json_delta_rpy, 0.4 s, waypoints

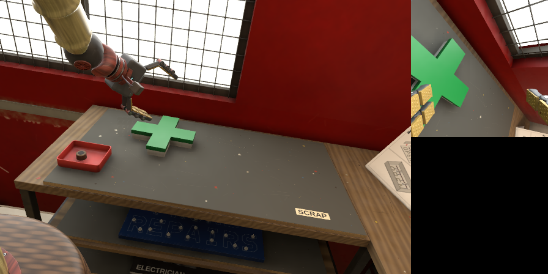R 663 -174 182, 58 -56 -59, 32 -50 80, 132. Camera -134 -265 546, 85 -6 -52, 1 -99 13

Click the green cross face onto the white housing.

{"arm": {"position": {"x": -1.1, "y": -1.8, "z": -0.2}}}
